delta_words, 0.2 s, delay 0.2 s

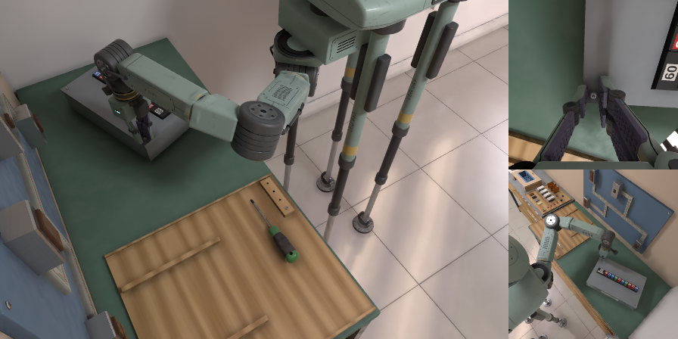R -310 828 740, 0 100 0, 56 0 83, 15. Base. Camera 923, -1 80 60, 100 1 0

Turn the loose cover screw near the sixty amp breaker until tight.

R left 1 up 1 near 6 ccw 54
